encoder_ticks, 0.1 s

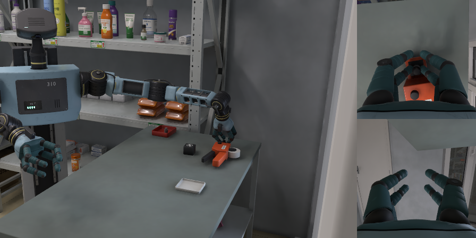R joints 63 33 -61 94 33 -41 -53, 680 -45 994, 83 45 -34, -48 88 0, 33, tips 18 -25 131, 19 25 131, -19 25 131, -19 -25 131. L joints 59 73 -50 45 -128 94 6, 356 745 859, -26 33 -91, 79 62 0, 11, tips 19 14 131, 19 -13 131, -19 -14 131, -19 15 131. Torso joints 611. Base. Camera 1724 -146 1436, -86 41 -29, 42 91 2
2770,2425,1356,3120,2422,1577,1443,33,18,-25,131,19,25,131,-19,25,131,-19,-25,131,2715,2880,1482,2563,597,3114,2119,11,19,14,131,19,-13,131,-19,-14,131,-19,15,131,611,0,0,2048

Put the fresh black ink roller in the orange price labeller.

2770,2425,1356,3120,2422,1577,1443,33,18,-25,131,19,25,131,-19,25,131,-19,-25,131,2715,2879,1481,2562,596,3113,2118,40,19,32,131,19,-32,131,-19,-25,129,-19,26,130,611,0,0,2048
